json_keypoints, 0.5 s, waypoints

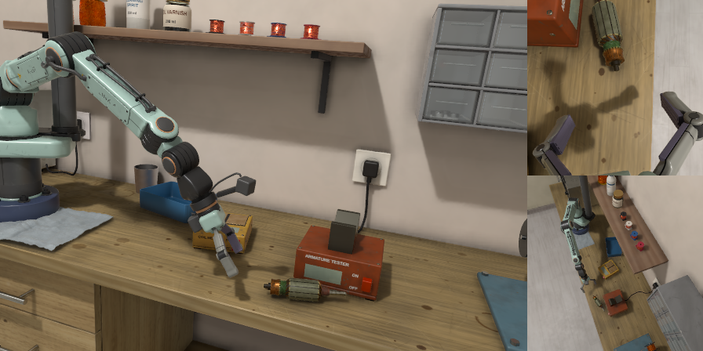R 412 435 51, 22 48 -85, 95 -30 7, 92. Camera 1029 276 378, -92 29 -26, 28 96 8
{"arm": {"points": [385.7, 376.6, 153.1, 358.5, 451.5, 47.3, 465.0, 417.7, 55.3]}}

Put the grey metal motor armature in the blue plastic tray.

{"arm": {"points": [400.2, 449.3, 100.0, 421.5, 540.7, 17.5, 483.0, 510.7, 29.4]}}
